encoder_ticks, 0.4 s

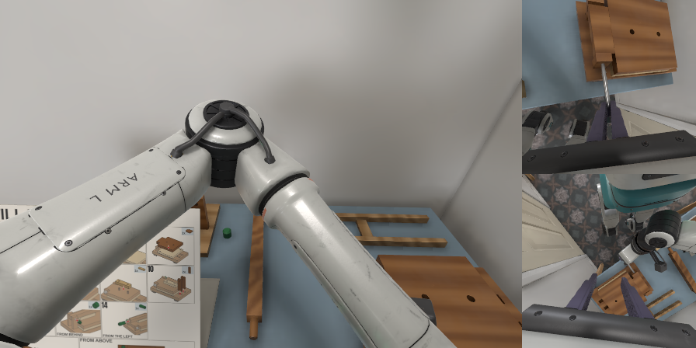R joints 129 49 -91 116 -54 104 -91, 331 -196 329, 0 0 -100, 32 95 0, 56. L joints 97 -4 -105 115 -113 71 153, 320 -122 73, 31 -23 -92, 41 -84 34, 9. Torso joints 364. Base. Camera 148 41 532, 73 38 -56, 47 -89 0
3515,2607,1011,3363,1431,3228,1016,56,3152,2002,851,3351,757,2853,3787,9,364,0,0,2048

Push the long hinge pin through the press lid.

3515,2607,1011,3363,1432,3228,1016,56,3153,2017,850,3348,759,2848,3771,0,364,0,0,2048
